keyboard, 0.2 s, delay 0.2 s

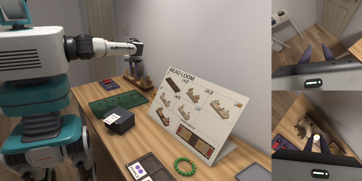R -28 533 1257, 0 100 0, 94 0 -35, 27. L -829 272 1090, -2 71 71, 100 0 4, 46. Camera 586, -1 47 88, 100 2 0

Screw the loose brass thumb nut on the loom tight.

R> z15
